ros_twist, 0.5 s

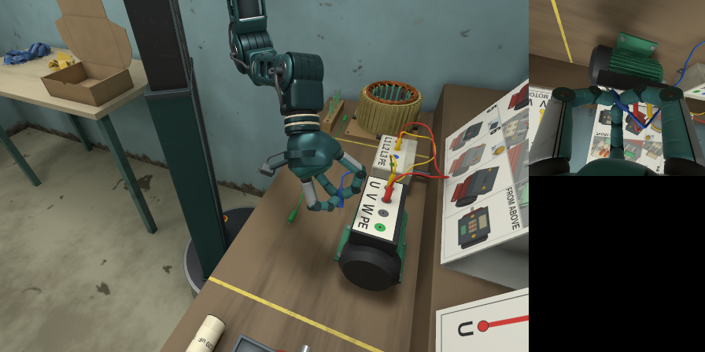R 202 -438 945, 47 -26 -85, 71 68 18, 11, tips 0 -12 134, 13 7 135, -13 7 135. Base. Camera 14 -813 1355, 9 75 -65, 99 -16 -5

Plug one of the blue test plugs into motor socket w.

twist: {linear: {x: 0.098, y: -0.018, z: 0.087}, angular: {x: 1.09, y: -0.33, z: -0.04}}
gripper: {position: 0.000}
thumb: {thumb_x: 0.000, thumb_y: 0.000, thumb_z: 0.000}
index: {index_x: 0.000, index_y: 0.000, index_z: 0.002}
middle: {middle_x: 0.000, middle_y: 0.000, middle_z: 0.002}
cmd_vel: {linear: {x: 0.000, y: 0.000}, angular: {z: 0.000}}
